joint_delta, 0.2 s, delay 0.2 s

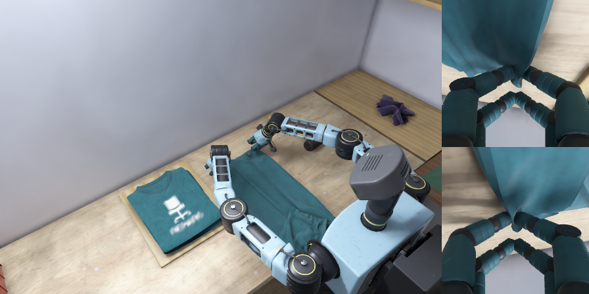R joints 87 12 -94 40 -93 57 121, 728 -119 914, 45 15 -88, 0 99 17, 0, tips 18 -10 129, 19 6 127, -19 4 127, -19 -7 128. L joints 84 12 -86 42 -101 60 122, 723 106 915, 44 -16 -88, 2 99 -17, 0, tips 19 10 129, 19 -6 127, -19 -5 127, -19 5 127. Torso joints 663. Base. Camera -155 610 2049, 60 -37 -71, -56 -83 -5

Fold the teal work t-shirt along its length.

R502571542573535473464500t500507497i500491496m500491496r500510496 L496573537587528468483500t500481490i500525484m500524485r500476485 B500500500
